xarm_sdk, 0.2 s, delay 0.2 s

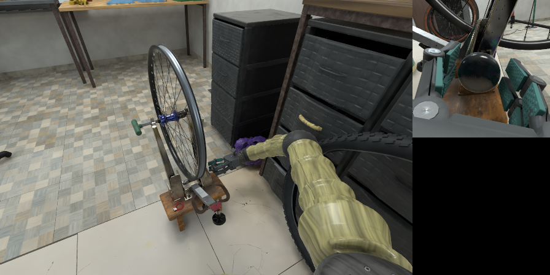R 755 -382 217, -5 100 1, 92 5 -39, 66. Base. Head -25 40. Camera 127 -37 1033, 69 -33 -64, -43 -90 0
arm.set_servo_cartesian([755.1, -382.2, 217.4, -88.4, -67.1, 1.2])
arm.set_gripper_position(501)
base.move(0.0, 0.0, 0.0)
head.move(-25.3, 39.8)

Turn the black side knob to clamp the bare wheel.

arm.set_servo_cartesian([754.9, -382.7, 216.9, -88.3, -67.1, 1.1])
arm.set_gripper_position(197)
head.move(-25.4, 39.8)
